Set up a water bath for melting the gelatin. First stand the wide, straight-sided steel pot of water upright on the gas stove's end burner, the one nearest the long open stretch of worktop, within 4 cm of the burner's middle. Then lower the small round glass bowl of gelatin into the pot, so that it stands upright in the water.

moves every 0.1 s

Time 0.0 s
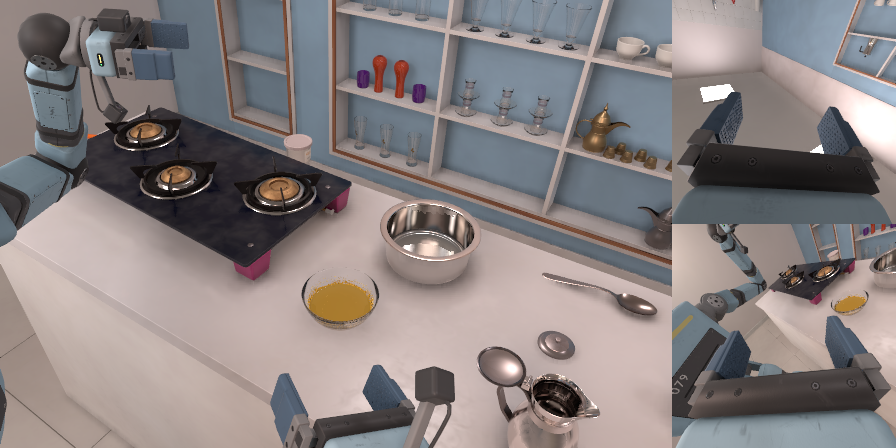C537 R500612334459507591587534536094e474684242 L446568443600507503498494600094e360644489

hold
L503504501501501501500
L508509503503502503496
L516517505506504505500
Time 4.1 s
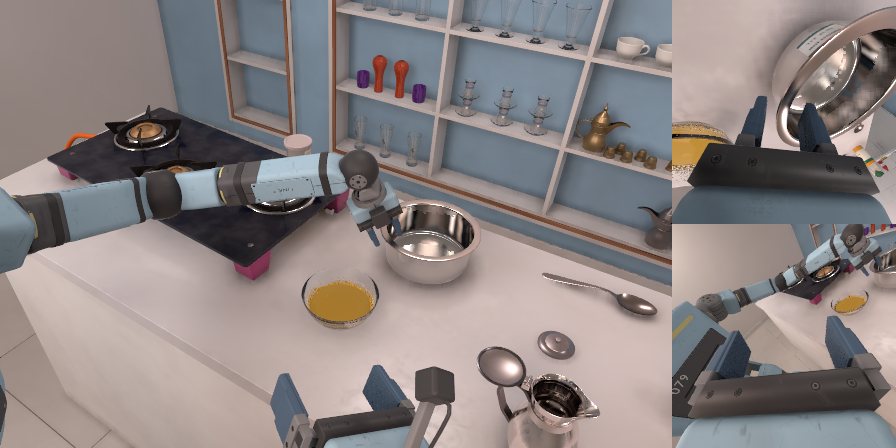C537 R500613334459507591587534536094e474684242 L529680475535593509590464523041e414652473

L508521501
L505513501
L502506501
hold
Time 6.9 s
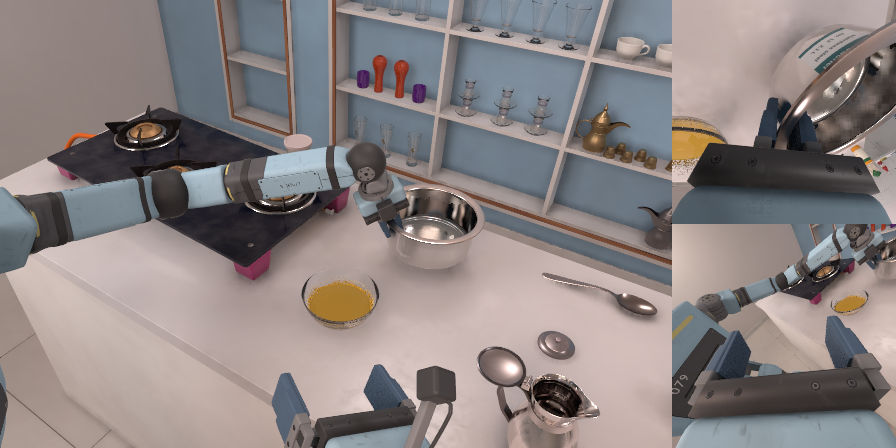C537 R500613334459507591587534536094e474683242 L531673476534593509590464523017e417650473

L488462504501499497500
L478459509501495497500
L468460512501491497500
L459466516501488497500e469493518
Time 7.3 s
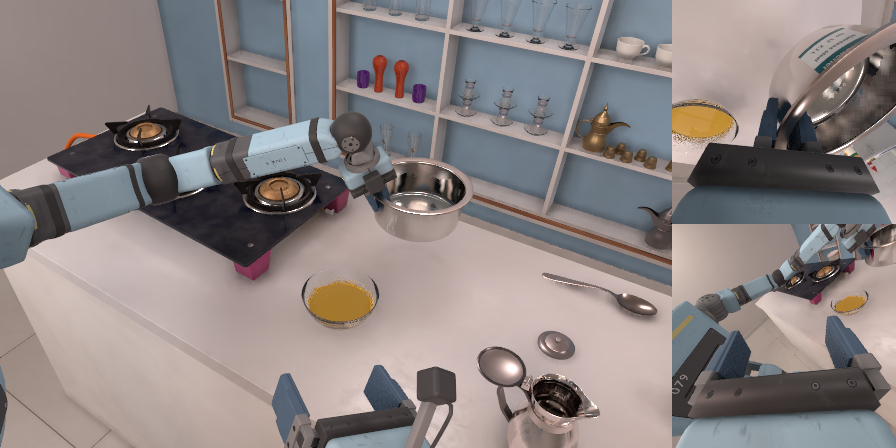C537 R500613334459507591587534536094e474684242 L522658479534593512588464530017e411644478

L454474518501486497500e464494518
L451481519500485497500e458491519
L449486519500485498500e455489518
L448491519501485498500e453488516
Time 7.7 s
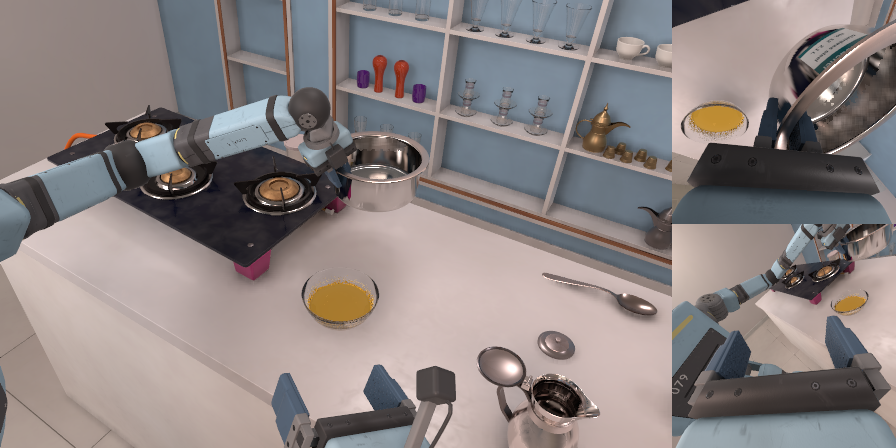C537 R500613334459507591587534536094e474684242 L501650487531593519579464549017e393641486

L448494520502486498500e449483515
L447495520501486498500e447477513
L447496520501485498500e445472510
L447498520502485498500e444465507
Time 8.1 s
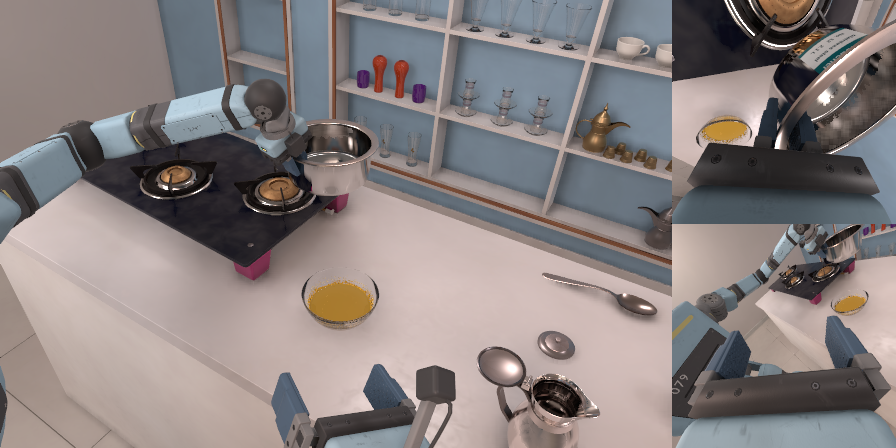C537 R500613334459507591587534536094e474683242 L479649496527593525566464565017e370633491

L448500519502486498500e444453504
L452504517502491498500e448446500
L458508515502495499500e456447496
L471513510e473461494
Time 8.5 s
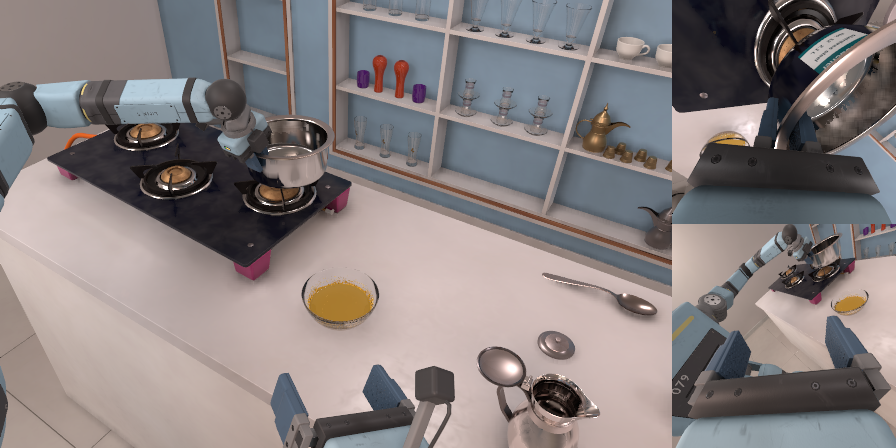C537 R500612334459507591587534536094e474684242 L458652503523593528556464574017e348612492

L484515507e486479496
L493514502e496492498
L498507501e500496499
L499502500e502499500
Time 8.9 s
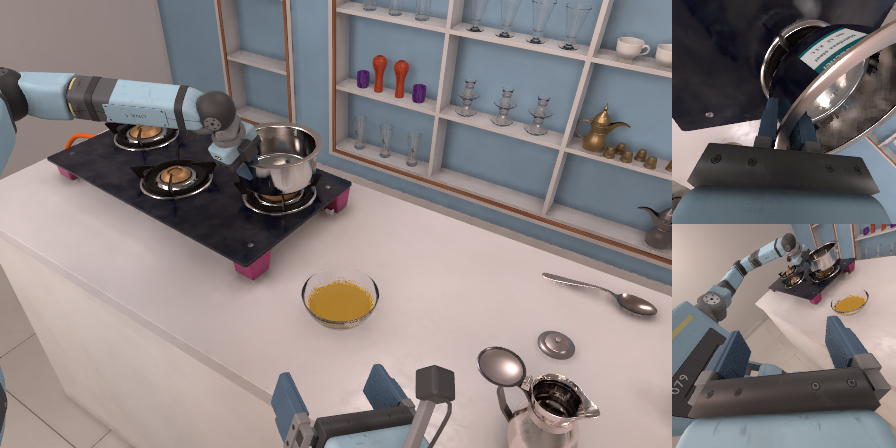C537 R500613334459507591587534536094e474684242 L454658505523593530556462574017e344606490

Le502500500
hold
hold
L500498499501500498500
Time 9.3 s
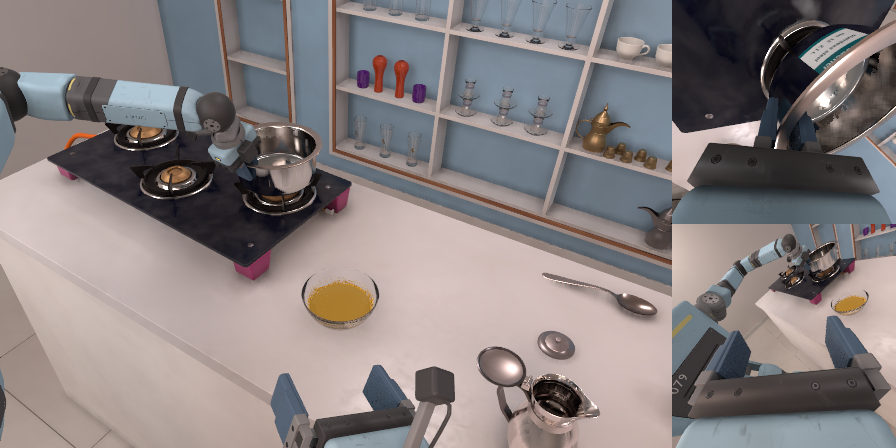C537 R500613334459507591587534536094e474683242 L454658505523593530556462574017e344607491

hold
hold
hold
L500497499501500498500
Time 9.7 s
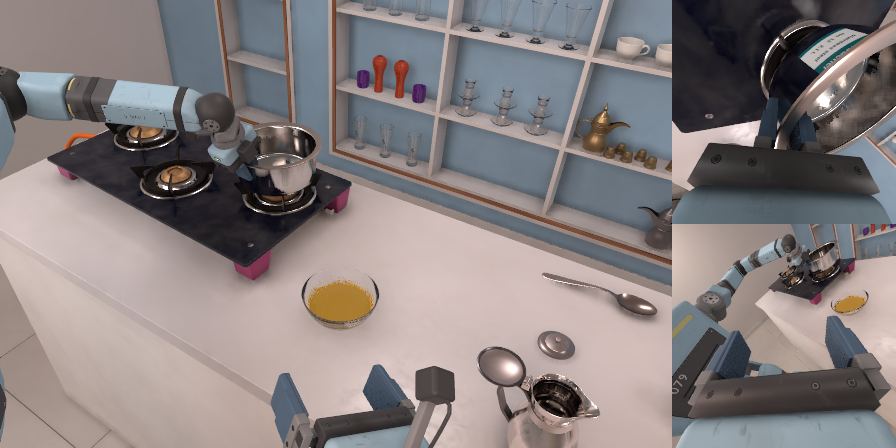C537 R500613334459507591587534536094e474683242 L454658505523592530556462574017e343606490

hold
L500498500501500498500
L500498500
L500498500501500498522
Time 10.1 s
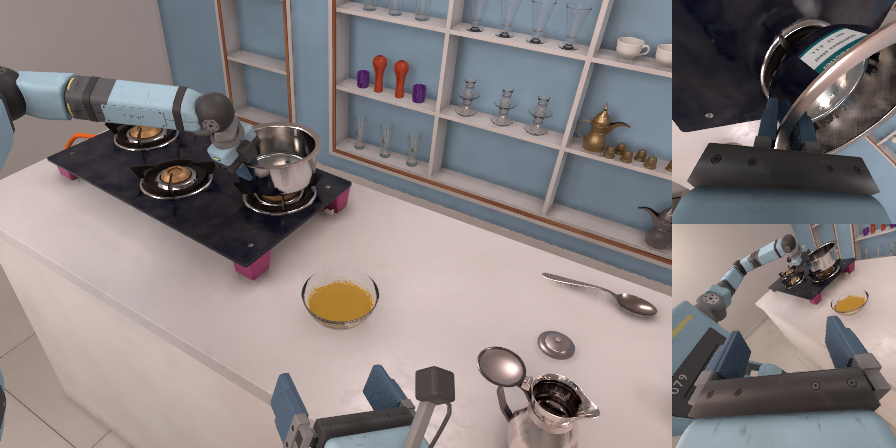C537 R500613334459507591587534536094e474683242 L454658505524592530555462574017e343606490

L500500500501500501500
L500500500501500501500
hold
hold
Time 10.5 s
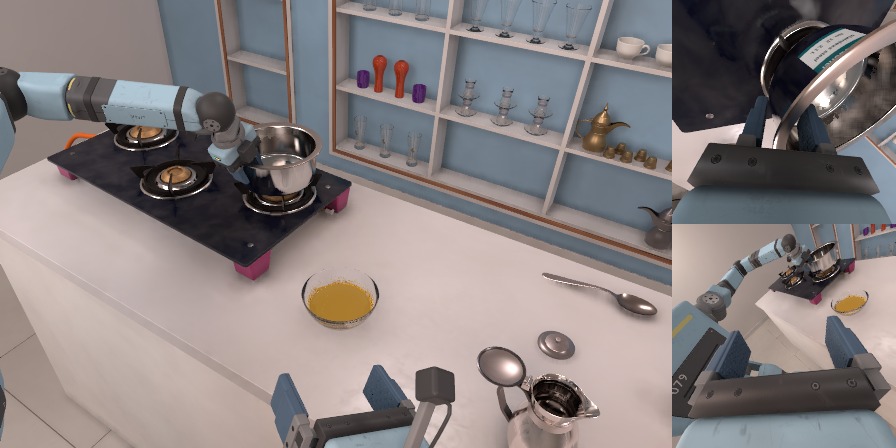C537 R500613334459507591587534536094e474683242 L454658505523593530556462574039e344607490

hold
L499494498499500501500
L497485495
L494475491
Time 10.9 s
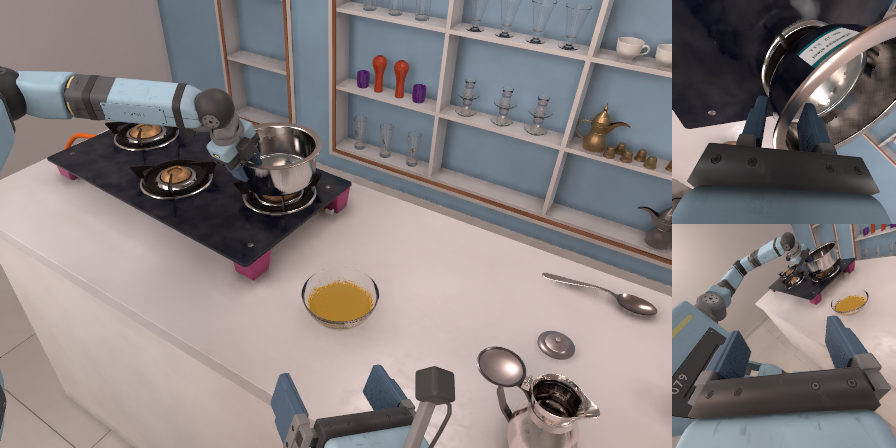C537 R500613334459507591587534536094e474683242 L453655504522593530556463574039e343606490

L493468488
L496470482
L501478475501501500503
L508489466502505499500
